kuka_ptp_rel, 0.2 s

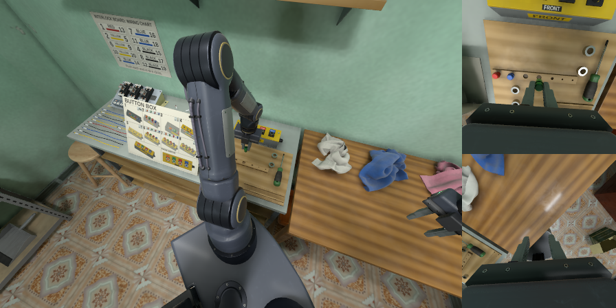R joints -6 37 18 79 -30 75 35, 522 -118 1037, 0 0 -100, -8 -100 0, 39. L joints 39 14 -1 116 -24 39 17, 308 436 905, 0 0 -100, 64 -77 0, 16. Torso joints 530. Base. Head 60 55. Camera 8 62 1533, 29 49 -82, 86 -50 0

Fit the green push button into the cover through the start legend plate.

L: PTP_REL {A1 0.45, A2 4.44, A3 0.60, A4 -11.07, A5 2.33, A6 6.23, A7 -3.31}
L: GRIP(10.1)
